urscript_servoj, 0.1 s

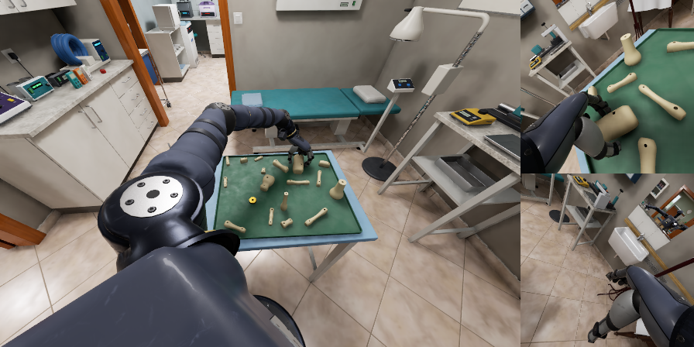R joints 40 124 -41 121 100 -45 23, 383 -492 285, 0 0 -100, 99 -17 0, 96, tips 15 -12 123, 21 106 124, 4 106 125, -13 107 122, -28 104 102. L joints 79 51 -105 49 141 -56 -71, 611 401 27, -10 -8 -99, -64 77 1, 58, tips 15 -10 124, 24 -83 125, 6 -84 125, -10 -40 66, -21 -39 60. Torso joints 720. Base. Head 51 48. Camera 101 61 591, 43 52 -74, 77 -63 0
servoj([0.7039, 2.1593, -0.7237, 2.1121, 1.7466, -0.7938, 0.4007]) # right
rq_move(0) # right
set_thumb([0.015, -0.012, 0.123]) # right
set_index([0.021, 0.106, 0.124]) # right
set_middle([0.004, 0.106, 0.125]) # right
set_ring([-0.013, 0.107, 0.122]) # right
set_little([-0.028, 0.104, 0.102]) # right
servoj([1.3804, 0.8918, -1.8352, 0.8583, 2.4631, -0.9765, -1.2327]) # left
rq_move(101) # left
set_thumb([0.015, -0.010, 0.124]) # left
set_index([0.024, -0.083, 0.125]) # left
set_middle([0.006, -0.084, 0.125]) # left
set_ring([-0.010, -0.040, 0.066]) # left
set_little([-0.021, -0.039, 0.060]) # left
set_torso([0.720])
set_base([0.000, 0.000, 0.0000])
set_head([0.8837, 0.8307])

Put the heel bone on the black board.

rq_move(114) # left
set_thumb([0.015, -0.014, 0.124]) # left
set_index([0.024, -0.078, 0.125]) # left
set_middle([0.006, -0.080, 0.125]) # left
set_ring([-0.010, -0.040, 0.067]) # left
set_base([0.000, 0.000, -0.0001])
set_head([0.8821, 0.8308])
